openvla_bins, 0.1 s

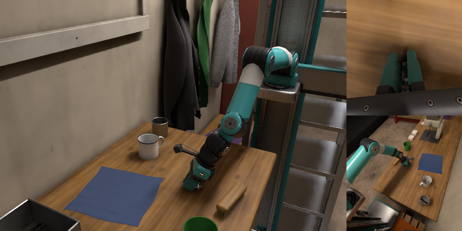R 55 237 1049, -48 78 40, 9 -41 91, 12. Camera 671, 2 -91 -42

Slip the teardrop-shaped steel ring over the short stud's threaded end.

128 128 128 128 128 128 58
